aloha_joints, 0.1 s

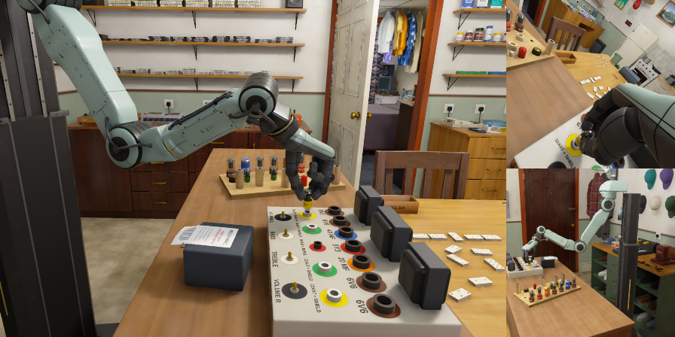R joints -1 26 92 27 -88 -39, 692 116 114, 4 4 -100, 69 72 5, 11, tips 20 41 148, 31 72 149, 8 71 149, -14 51 67. Torso joints 720. Base. Camera 863 -609 388, -38 88 -29, 92 40 1
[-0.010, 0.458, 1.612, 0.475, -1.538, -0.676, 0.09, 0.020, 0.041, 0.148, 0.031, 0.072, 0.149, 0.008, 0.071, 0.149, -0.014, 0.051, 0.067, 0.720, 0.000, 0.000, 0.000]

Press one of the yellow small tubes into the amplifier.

[-0.009, 0.451, 1.599, 0.476, -1.520, -0.685, 0.00, 0.021, 0.053, 0.144, 0.030, 0.066, 0.148, 0.008, 0.066, 0.147, -0.014, 0.051, 0.067, 0.720, 0.000, 0.000, 0.001]
